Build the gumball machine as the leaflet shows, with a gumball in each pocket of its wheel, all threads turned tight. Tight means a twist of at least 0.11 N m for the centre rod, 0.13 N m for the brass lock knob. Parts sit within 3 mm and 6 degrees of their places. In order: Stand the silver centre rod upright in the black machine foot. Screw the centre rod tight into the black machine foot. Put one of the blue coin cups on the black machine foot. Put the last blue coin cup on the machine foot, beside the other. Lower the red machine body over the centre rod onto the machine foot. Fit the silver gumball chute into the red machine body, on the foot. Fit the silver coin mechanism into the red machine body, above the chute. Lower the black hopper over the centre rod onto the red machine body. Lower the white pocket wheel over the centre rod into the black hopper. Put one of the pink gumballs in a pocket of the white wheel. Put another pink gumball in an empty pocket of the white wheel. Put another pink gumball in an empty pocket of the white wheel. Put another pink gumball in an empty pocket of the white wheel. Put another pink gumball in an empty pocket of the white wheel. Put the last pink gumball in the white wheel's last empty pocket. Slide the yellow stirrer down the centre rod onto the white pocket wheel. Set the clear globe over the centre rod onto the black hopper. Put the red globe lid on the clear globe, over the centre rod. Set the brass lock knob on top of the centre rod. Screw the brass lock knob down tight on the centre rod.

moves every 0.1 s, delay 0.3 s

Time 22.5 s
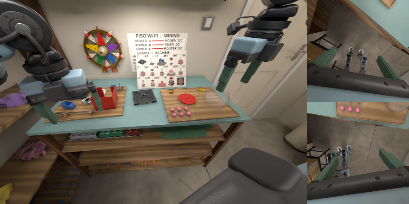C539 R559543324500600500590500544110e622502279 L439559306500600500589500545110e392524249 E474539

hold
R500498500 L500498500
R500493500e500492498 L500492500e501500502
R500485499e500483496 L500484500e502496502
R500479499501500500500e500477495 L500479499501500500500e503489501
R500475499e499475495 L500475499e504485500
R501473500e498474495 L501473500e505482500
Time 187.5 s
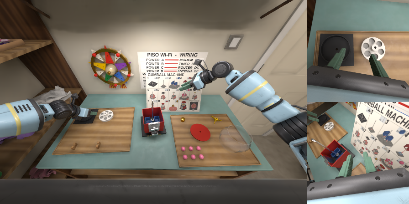C544 R538594375438570535549500587029e609570290 L384637364503579561599504490066e361555267 E500544

L491501503501497499500
hold
L500500500
hold
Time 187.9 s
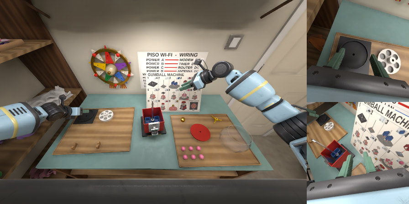C544 R538594375438570535549500587029e609570290 L370638367497575566600500504069e361557266 E500544

L500502500
L499509504
L499518507
L498526508
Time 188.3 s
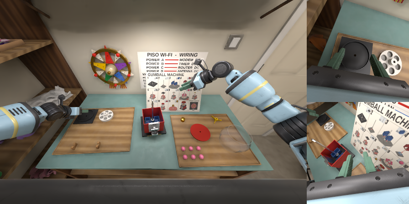C544 R538594375438570535549500587029e609570290 L370638367497575566600500505069e361557266 E500544

L498528508500499500500
L499523505e511510513
L500515502500500500520e507505508
hold
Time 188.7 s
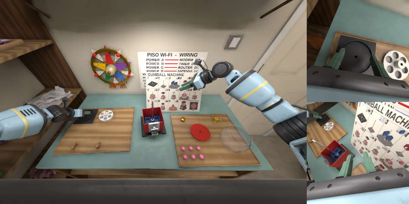C544 R538594375438570535549500587029e609570290 L369648370497576565600500505069e366563272 E500544

L500503499
hold
hold
hold
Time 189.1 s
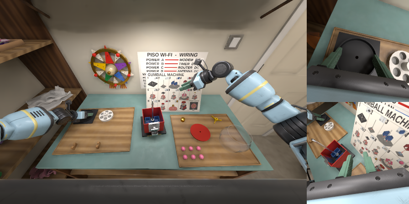C544 R538594375438570535549500587029e609570290 L369652371497576565600500505084e367564274 E500544

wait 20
L500494500
L501485499
L509473499499503501500
L520466498498507501500
L530462496498510501500
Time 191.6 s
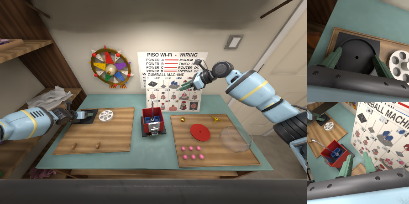C544 R538594375438570535549500587029e609570290 L370650371497576565600500505085e366563273 E500544

L535461495497511501500
L538461495497512501500e496479497
L539460495497513501500
L539461495497513500500
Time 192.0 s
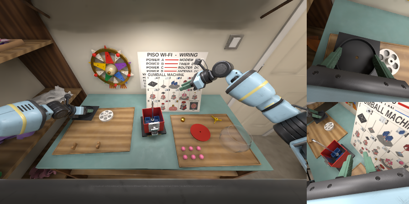C544 R538594375438570535549500587029e609570290 L379636369503578563600501494085e363554269 E500544

L538460495497513500500
L538461495497513501500
L539460495497513501500
L539461494497513501500e507482509
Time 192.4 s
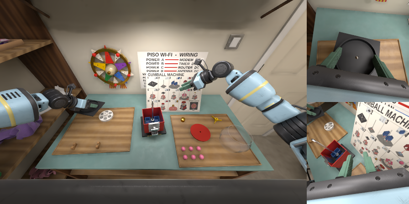C544 R538594375438570535549500587029e609570290 L398617367515581557596501473085e362547269 E500544

L538461494497513501500
L537461494497512501500
L538462494497513501500
L539463495497513500500
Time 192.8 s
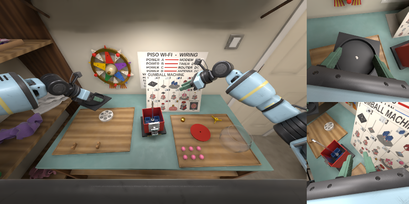C544 R538594375438570535549500587029e609570290 L412602365523583551590502457085e365539272 E500544

L540468494497513500500
L544478493498515499500e516488516
L549488492499517498500e518491518
L552494492500518498500
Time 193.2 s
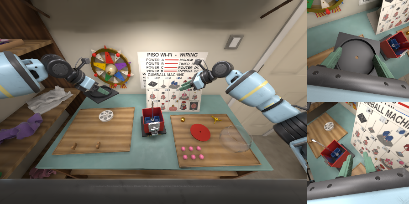C544 R538594375438570535549500587029e609570290 L432584362532586540579500438085e370534278 E500544

L554498492501518497500
L554499492502518496500
L553499492502518496500e523504520
L554499492502518495500e525504520
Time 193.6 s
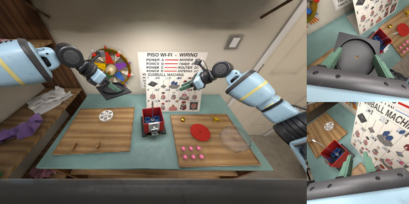C544 R538595375438570535549500587029e609570290 L451581359542585531562498422085e378532286 E500544

L554499492503517494500e525507519
L552502492503517494500e526511519
L550505492503516494500e527513518
L539514494503512495500
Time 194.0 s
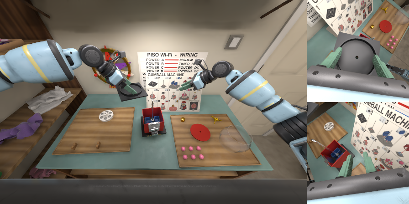C544 R538594375438570535549500587029e609570290 L475581356555581520538497408085e389535295 E500544

L525519496503508496500
L511514498
L503504500
L500500500500500500500
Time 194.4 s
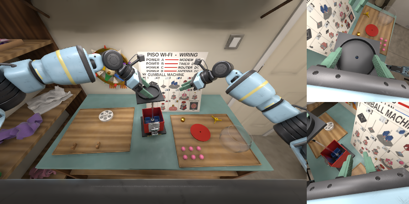C544 R538594375438570535549500587029e609570290 L495586353565576510517499401085e398541301 E500544

hold
hold
hold
L499504501
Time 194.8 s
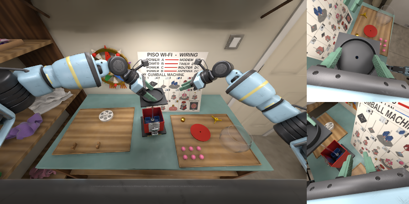C544 R538594375438570535549500587029e609570290 L496587353565575510516500401085e399542302 E500544

L499508501
L500509500
L500505500
L500504500
